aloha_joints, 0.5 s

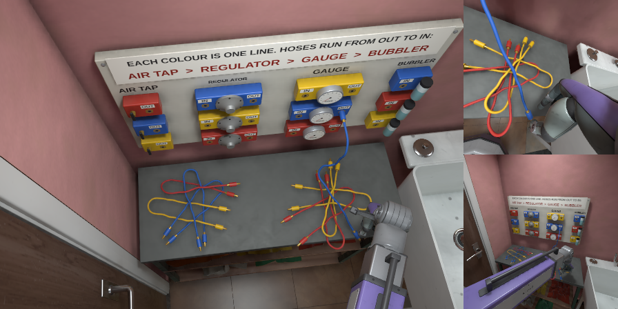R joints 37 83 60 0 -69 4, 508 -320 69, -30 27 -92, 70 -59 -40, 9, tips 15 27 122, 15 67 123, 6 36 87, -9 31 79, -18 32 70. Torso joints 687. Base. Camera 327 128 1277, 38 -9 -92, -24 -97 0
[0.640, 1.443, 0.060, -0.002, -1.211, 0.063, 0.10, 0.015, 0.027, 0.122, 0.015, 0.067, 0.123, 0.006, 0.036, 0.087, -0.009, 0.031, 0.079, -0.018, 0.032, 0.070, 0.687, 0.000, 0.000, 0.000]

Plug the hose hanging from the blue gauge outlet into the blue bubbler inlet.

[0.629, 1.363, 0.059, 0.009, -1.127, 0.085, 0.16, 0.015, 0.024, 0.122, 0.015, 0.071, 0.123, 0.006, 0.036, 0.088, -0.009, 0.032, 0.078, -0.018, 0.032, 0.071, 0.687, 0.000, 0.000, 0.000]
